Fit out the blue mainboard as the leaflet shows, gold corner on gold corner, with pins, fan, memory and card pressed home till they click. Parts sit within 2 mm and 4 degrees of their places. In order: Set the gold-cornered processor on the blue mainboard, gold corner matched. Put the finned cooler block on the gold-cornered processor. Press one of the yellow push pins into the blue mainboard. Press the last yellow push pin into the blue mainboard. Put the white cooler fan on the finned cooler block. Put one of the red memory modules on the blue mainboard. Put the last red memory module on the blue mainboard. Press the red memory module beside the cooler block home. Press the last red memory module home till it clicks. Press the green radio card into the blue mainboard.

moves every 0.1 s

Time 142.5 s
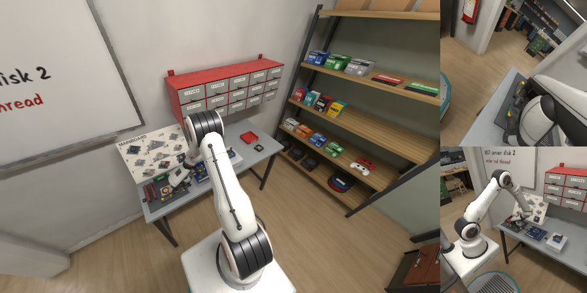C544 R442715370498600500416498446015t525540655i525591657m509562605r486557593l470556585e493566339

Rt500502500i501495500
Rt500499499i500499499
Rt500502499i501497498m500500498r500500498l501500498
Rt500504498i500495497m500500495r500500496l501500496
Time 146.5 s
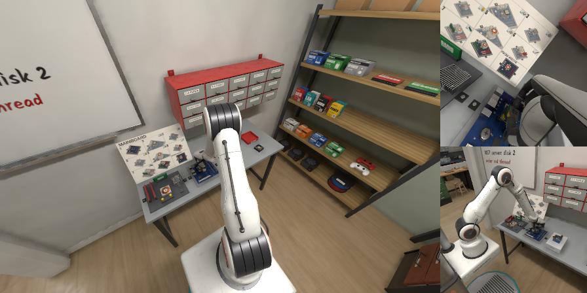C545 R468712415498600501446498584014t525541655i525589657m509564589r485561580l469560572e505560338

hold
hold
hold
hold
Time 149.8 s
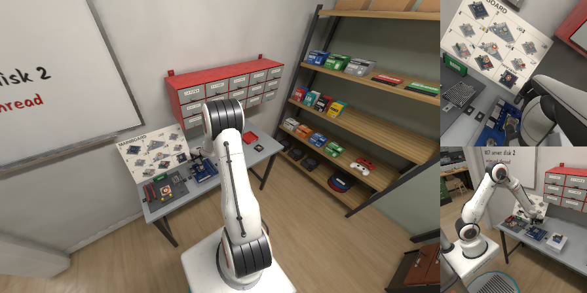C544 R461700410490599495446499584036t519527664i521607667m509562606r486557594l470555585e506553331

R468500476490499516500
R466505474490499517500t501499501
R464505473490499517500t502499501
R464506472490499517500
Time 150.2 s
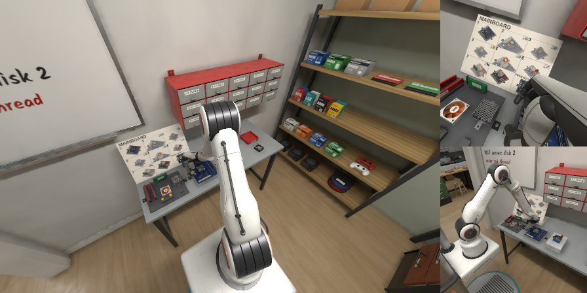C544 R444702398468593481445498583037t521526666i521607667m509562606r486557594l470555585e504556334

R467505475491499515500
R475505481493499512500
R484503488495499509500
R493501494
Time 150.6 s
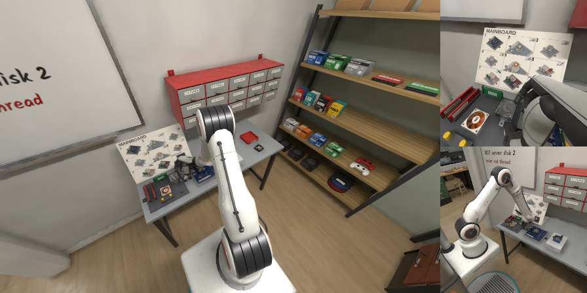C544 R435703391456585472444498583037t521526666i521607667m509562606r486557594l470555585e501561338

hold
hold
hold
R494500505500502500500
R487501509500503500500
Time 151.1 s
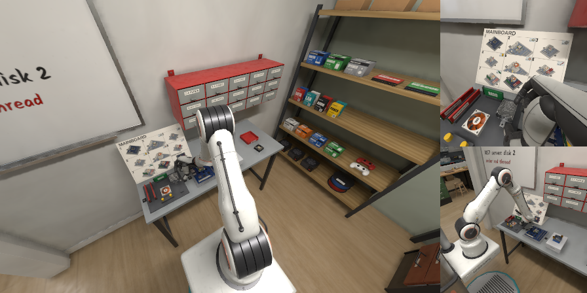C544 R434703391455585472444498583037t521526666i521607667m509562606r486557594l470555585e500561338

R485501509500503500500
R489500507
R494499504501501500500
hold
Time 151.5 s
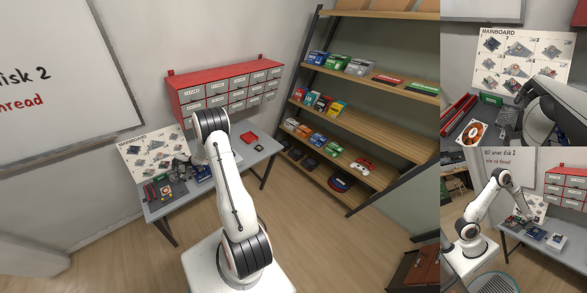C544 R428704395454585473447498585037t521526666i521607667m509562606r486557594l470555585e497563338

R501499500
hold
R500500500
R498507498500500499500
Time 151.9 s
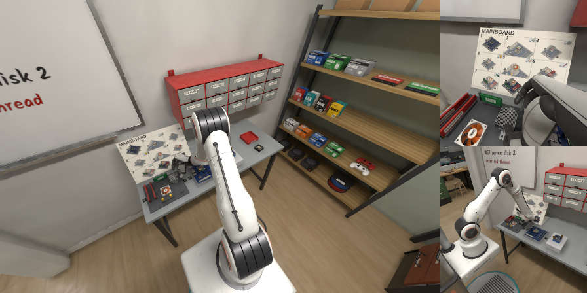C544 R428704395454585474447498585037t521526666i521607667m509562606r486557594l470555585e497563338

R495515496
R494516496
R495514496
R496512496
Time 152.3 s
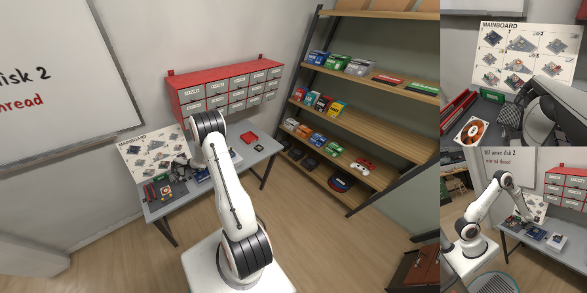C544 R425710394455585474447498585037t521526666i521607667m509562606r486557594l470555585e494567341

R496511496
R498506498
hold
hold
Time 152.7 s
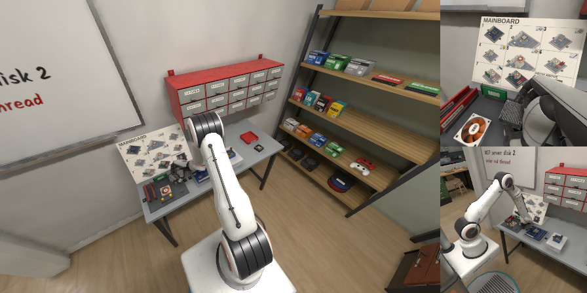C544 R424714393455585474447498585037t521526666i521607667m509562606r486557594l470555585e493570342

hold
Rt501503495i501497495
R500499500t502505491i502495491
Rt502505491i502495491
Rt500503500i500498501
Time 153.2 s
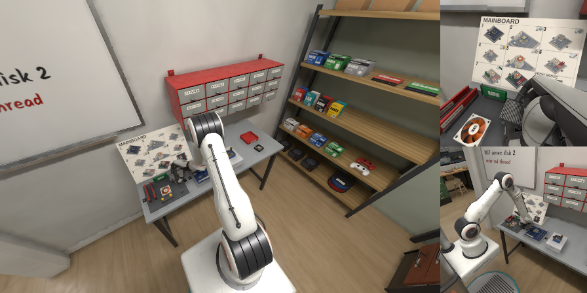C544 R424714393455585474447498585032t523530658i523605659m509562606r486557594l470555585e493570342

Rt499505504i500493504m500500496r500500497l500501497
Rt499510503i501488502r500500496l501500496
Rt501513499i502487498m500500495r500500496l501501496
Rt501514496i502487495m500500495r500500496l501501496
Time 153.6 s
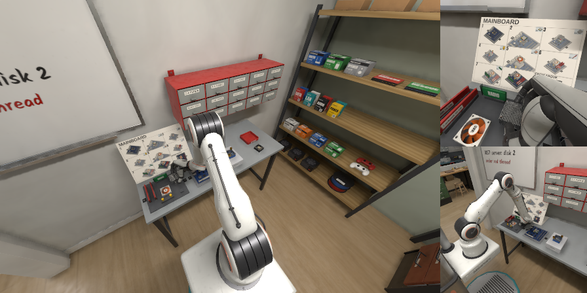C544 R424714393455585474447498585031t522530663i522603664m509562601r486557590l470556581e493570342

Rr500500496l501501496
Rm500500496r500501496
Rm500500496r500501496l500501497
R501496499m500500496r500501496l500501497
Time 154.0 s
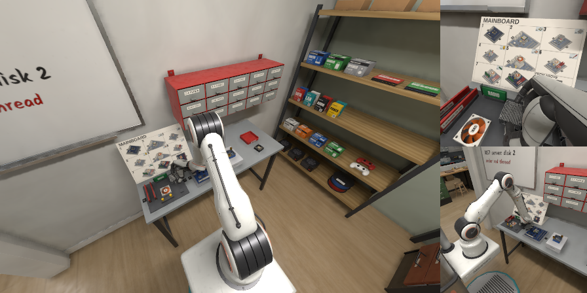C544 R424714393455585474447498585031t522530662i522603663m509562596r486558585l470557577e493570342

R501485499m500500496r500501496l500501497
R503474501m500500496r499501496l500501497
R514470507
R528473513m500501497r499502498l500501498
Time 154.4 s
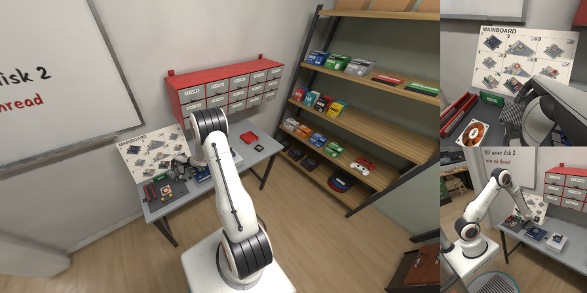C544 R428704395455585474448498585031t521530662i522603663m509562591r486559581l469559573e496563338

R538483517
R542493519
R543498521
R543498521
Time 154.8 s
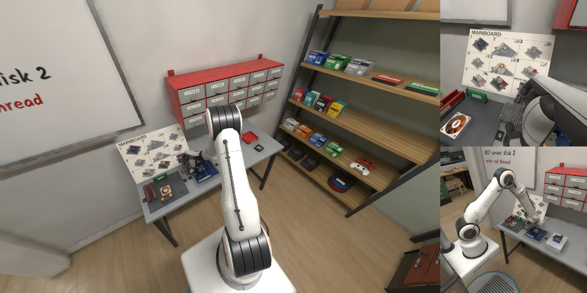C545 R446701404455585474447498585032t521530662i522603663m509563589r486560580l469559572e507562340

R543498520
R543499520
R540501519500499499500
R536503517
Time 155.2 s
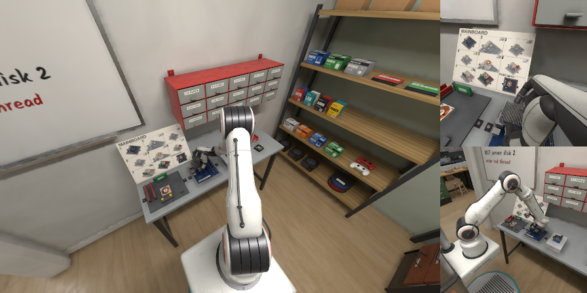C545 R464701413455585473447498585032t521530662i522603663m509563589r486560580l469559572e517565344

R523509510
R511514504
R504511501
hold
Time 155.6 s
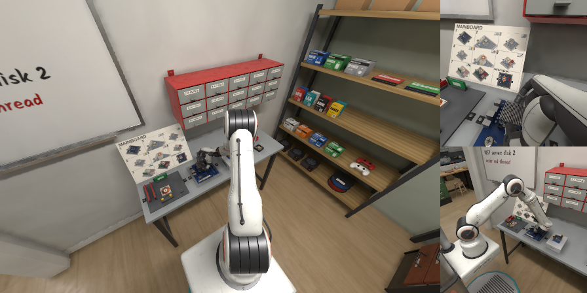C545 R469706415455585473446499584032t521530662i522603663m509563589r486560580l469559572e520569347

R500498499
hold
hold
Rt503513496i502488496m500501500r500501499
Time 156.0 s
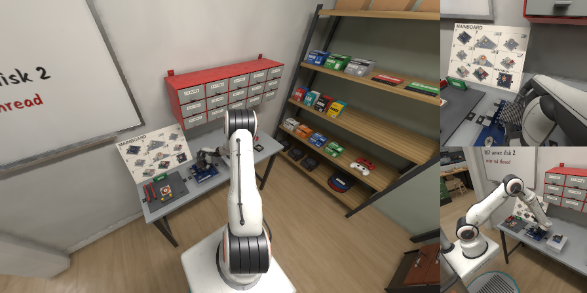C545 R468706415455585473447499584032t521530662i522603663m509563589r486560580l469559572e520569347

R500500499
R499501499
R499503499499501499500
R499504498
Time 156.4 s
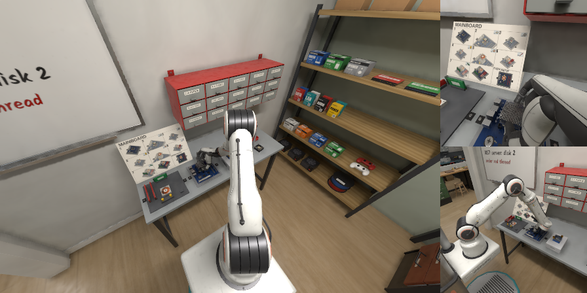C545 R468707415456586473447500585032t523530661i522603663m509564589r486561579l469559572e520569348

R500504498
R500503499
R500503500
R500503499t500512497
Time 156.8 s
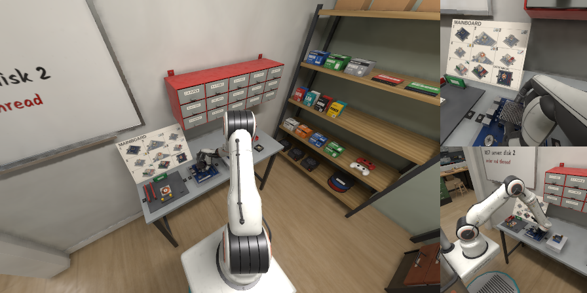C545 R468709414456586473447500585032t523530661i522603662m509564589r486561579l469559572e520571349

R500502499
R500501499
hold
hold
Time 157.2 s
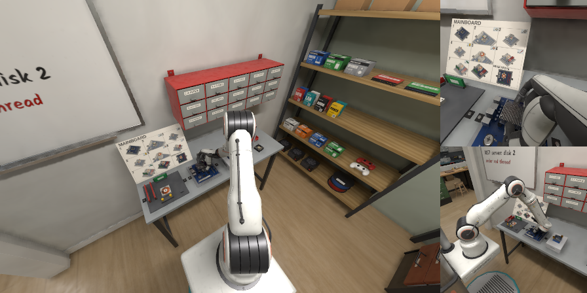C545 R468710415456585473447500585032t523530661i522603662m509564589r486561579l469559572e520571349

hold
hold
hold
R500494498
R500490498
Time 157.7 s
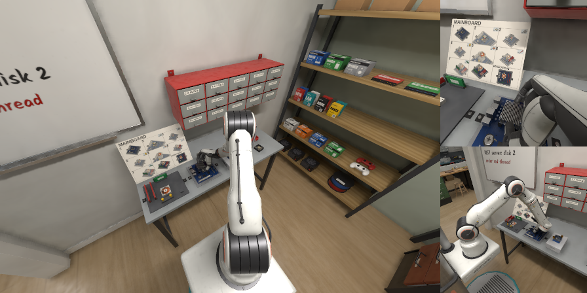C545 R468709414456585473447500585032t522530661i522603662m509564589r486561579l469559572e520571349

R500491499
hold
hold
R500499500
hold
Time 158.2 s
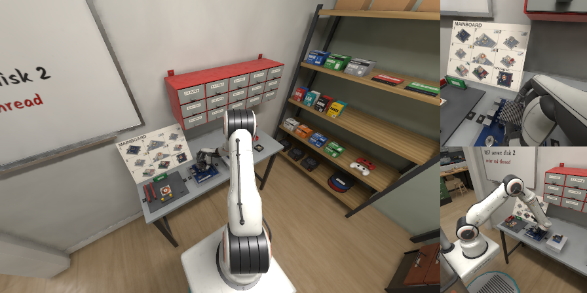C545 R468707414456586473447500585032t522530661i522603662m509564589r486561579l469559572e520569348

hold
R500500499501499499500
R500501500
R500502500
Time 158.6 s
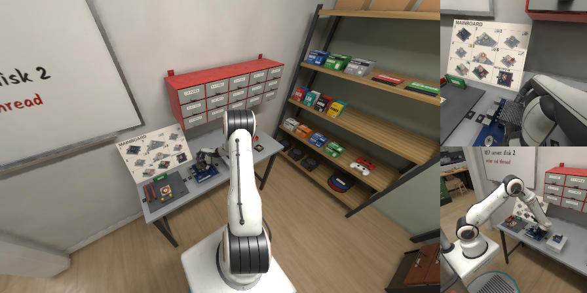C545 R468708415457586473446500584032t522530661i522603662m509564589r486561579l469559572e519570348

R501502499
R501503499
R500503499
R500503499
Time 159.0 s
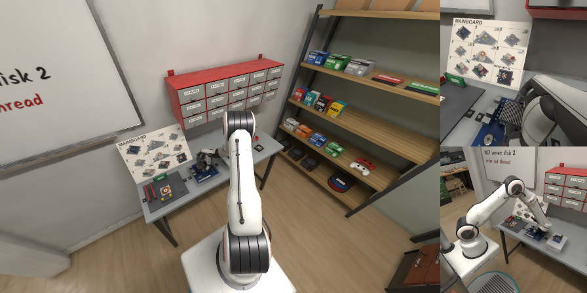C545 R468710414457586473446500584032t522530661i522603662m509564589r486561579l469559572e519571349

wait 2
Rt501510498i501491498
Rt500503499i500497499
R500499499t500499501i500500501
Rt500499502i500501503
R500498499t499500502
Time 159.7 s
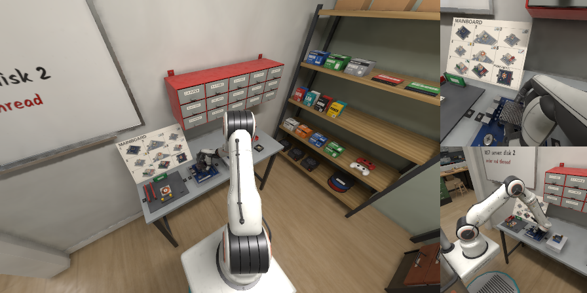C545 R468710415457586473446500584035t522528663i522605664m509564589r486561579l469559572e519571349

Rt499501502i500500502
R500498499t499500502
R500495499
R500492499t501500501
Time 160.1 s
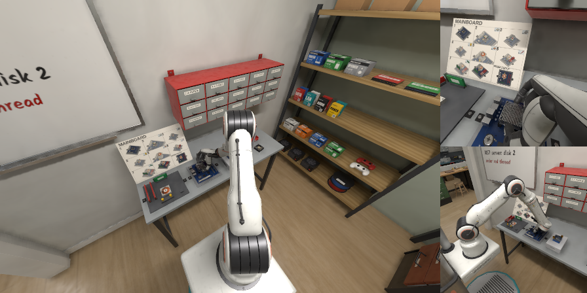C545 R468709415457586473447500585036t521527665i522605665m509564589r486561579l469559572e519571348

R500487499
R500483499r501500500l499500500
R500482499t500500499m500499503r501499502l500499502
R500485499i500501500m500499508r500499505l500498505
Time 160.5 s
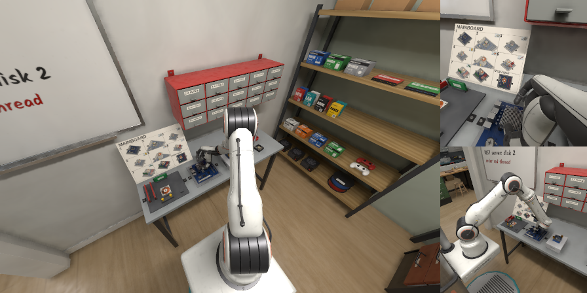C544 R468702415457586473447499585035t522528665i522605665m509563591r487560580l468559573e519566346

R500492499m500499508r500498505l502496506
Rt500499500m500500509r499498509l501498507
Rm500499508r499499506
Rm500499507r499500505l500500504
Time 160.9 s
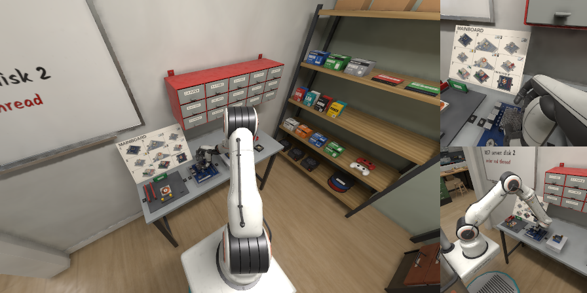C545 R468701415457586473446500584036t522527665i522606665m509562602r486558589l469556581e519565345

R499499498501499500500t500502495i500498495r500499505l501500504
R493499490503496499500t502508490i502492491m500500502
R486499481505492497500t502512491i502489492
R480498474507489495500t502510495i502489496
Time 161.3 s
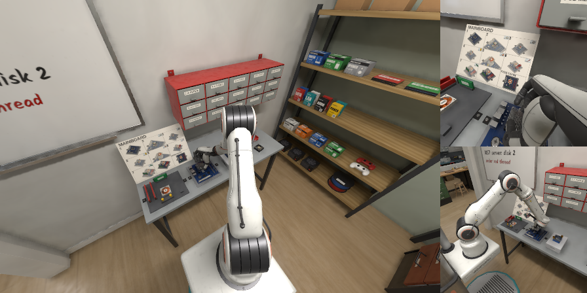C545 R464701409462589474440497580021t524536655i524596657m509562605r486557594l470556584e518564343

R477498470509487495500t501507499i501491499
R475498468509486495500
R476499469508486495500t500502500i500495500
R476499467508485494500t500502500i500495500
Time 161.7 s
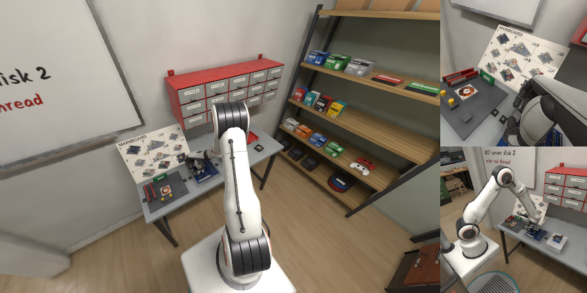C544 R454701396474595480424493565012t524542655i525589657m509562605r486557594l470556584e511558338

R476499467509485494500t500502500
R476498467509486495500t500503500
R476499467508486495500t500504500i500499500
R476499467508486495500t500501500
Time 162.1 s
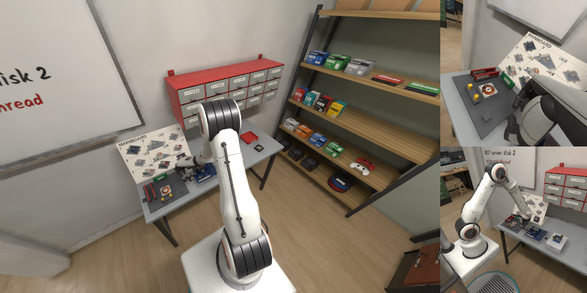C544 R445701383486598489411492546007t524545655i525586657m509562605r486557594l470556584e504553331

R476499468508486495500t501502499i501497499m500500499r500500499
R477499467508485495500t500501500i500499500m500500501r500501500
R477499468508486495500t500503499i500497499m500500499r500500499
R477499467509486495500t500502500i500501500m500500501r500500501
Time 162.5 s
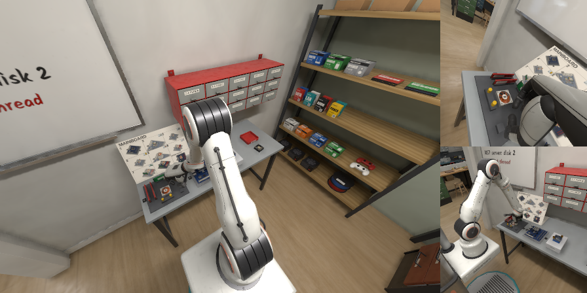C544 R436701371494600499404495527005t524546655i525585657m509561605r486557594l470556584e497549323

R478499468508486496500t500501500i500501500
R483500474506489497500
R487499482505492498500
R494499490502496499500
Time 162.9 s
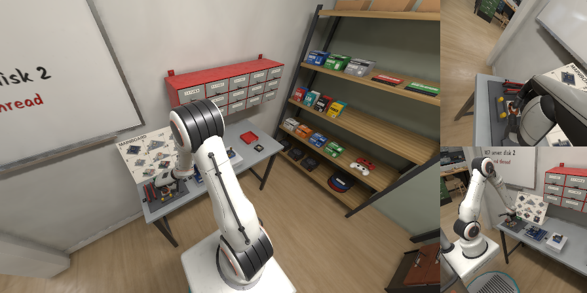C544 R428701361499600509401499510005t524547655i525586657m509562606r486557594l470556584e492547316

R499499496
hold
hold
R501512502
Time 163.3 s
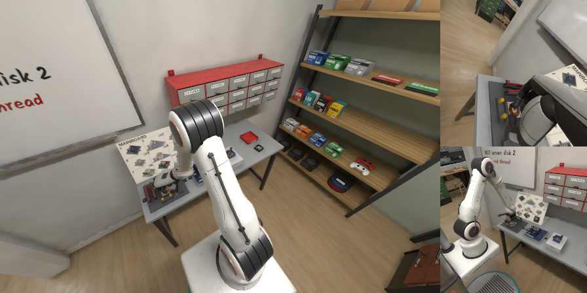C544 R427702360499600509400499510005t524547655i525586657m509562606r486557594l470556584e491547316

R500524503500499501500
R501526503
R501517502
R501509500
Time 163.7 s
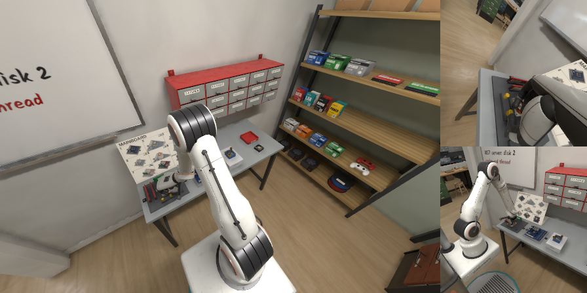C544 R427711361499600509400498509005t524547655i525586657m509562606r486557594l470556584e487553323

R501504499
hold
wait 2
Rt500505500i500495500
hold
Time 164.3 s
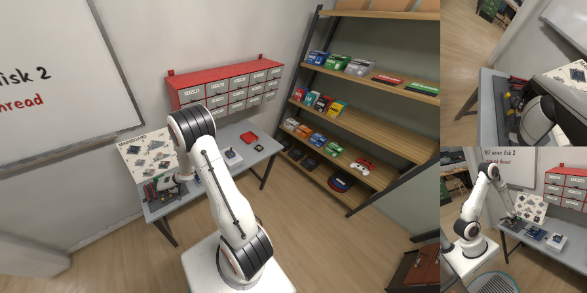C544 R427712361499600509400498509004t524548655i525585657m509562606r486557594l470556584e487554323

Ri501495500
Rt500503500i501495500
Rt500503500i501495500
Rt500499500i500499500
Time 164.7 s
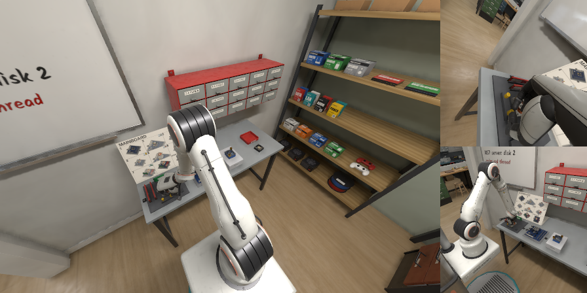C544 R427712361499600509400498509000t524552655i526580657m509561605r486557594l470556584e487554323

Rt500501498i500498498m500500499r500500498l500500499
Rt500504497i500496497m500500496r500500496l500500496
R501499500t500503498i500497498m500499495r500500496
Rt501504498i501496498m500500495r500500496l501501496
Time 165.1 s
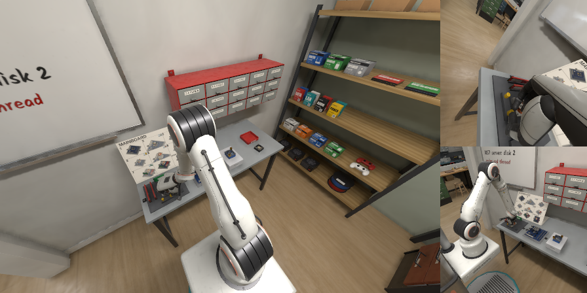C544 R427712361499600509400498509000t524552654i526579656m509562603r486557591l469556582e487554323

Rt501505498m500500495r500500496l501501497
Rt501506498i501495498m500500495r500500496l501501497
Rm500500496r500501496l500501497
Rt501506497m500500496r500501496l500501497
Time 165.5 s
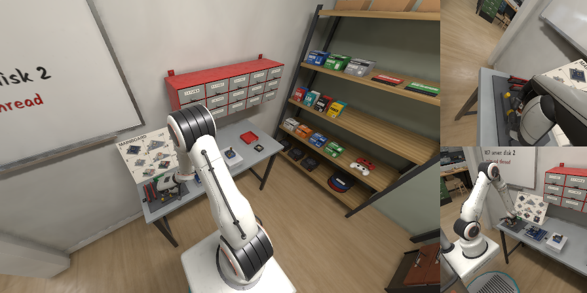C544 R427712361499600509400498509000t524552655i526579657m509561597r486557587l470557578e487554323

Ri501494497m500500496r500501496l500501497
R502492500t501506497m500500496r500501496l500501497
R503478501
R509472508500497501500m500501497r499502498l500501498
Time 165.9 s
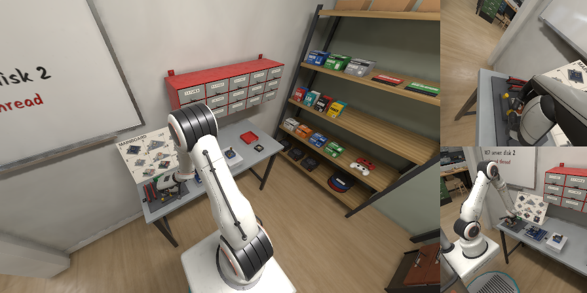C544 R428710361499600509400498509000t525552655i526579657m509561592r486558582l469558574e489551321

R520477520500492500500
R530488530500488499500m500502498r499502499
R535495535499486499500
R538499536499485499500r500502499
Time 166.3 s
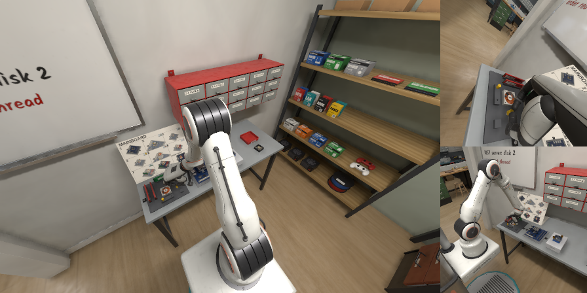C544 R438701373497599510400498493000t525552655i526579657m509563589r486560580l469559572e498550325

R538500537499484499500
R538500536499485499500
R538500536500485499500
R538499536500485499500
